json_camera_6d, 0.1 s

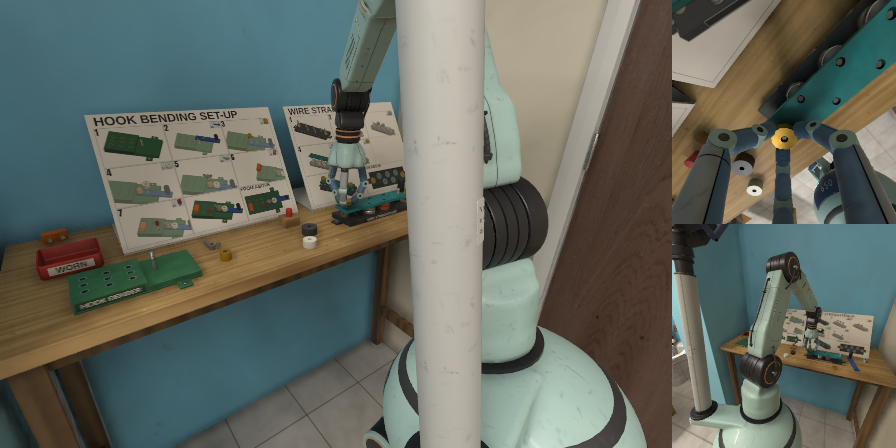R 25 -63 891, -2 91 42, 78 28 -56, 23, tips 0 -19 146, 17 11 146, -18 9 147. Base. Camera 364, 2 -91 -41
{"arm": {"position": [0.025, -0.063, 0.891], "rotation": [0.625, -0.314, 0.714, 0.780, 0.279, -0.560], "gripper": 0.023, "thumb": [0.000, -0.019, 0.146], "index": [0.017, 0.011, 0.146], "middle": [-0.018, 0.009, 0.147]}, "base": [0.000, 0.000, 0.000]}

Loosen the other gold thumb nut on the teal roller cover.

{"arm": {"position": [0.025, -0.063, 0.891], "rotation": [0.160, -0.415, 0.896, 0.987, 0.090, -0.134], "gripper": 0.008, "thumb": [0.000, -0.005, 0.140], "index": [0.000, 0.000, 0.137], "middle": [0.002, 0.000, 0.137]}, "base": [0.000, 0.000, 0.000]}
